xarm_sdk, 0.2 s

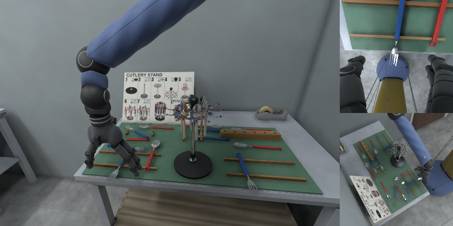R 504 -30 72, 0 0 -100, -1 -100 0, 152, tips 0 -91 177, 15 89 178, -15 89 178. Base. Camera 76 -320 504, 88 16 -44, 15 -99 -5
arm.set_servo_cartesian([504.3, -29.9, 72.0, -180.0, 0.2, -0.8])
arm.set_gripper_position(850)
arm.move_thumb(0.0, -90.9, 176.7)
arm.move_index(15.2, 89.1, 178.3)
arm.move_middle(-15.2, 89.1, 178.4)
base.move(0.0, 0.0, 0.0)

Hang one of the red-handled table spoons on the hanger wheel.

arm.set_servo_cartesian([519.5, -29.5, 73.0, -179.9, 0.2, -6.3])
arm.set_gripper_position(755)
arm.move_thumb(0.0, -79.6, 176.7)
arm.move_index(15.2, 78.1, 178.3)
arm.move_middle(-15.2, 78.5, 178.2)
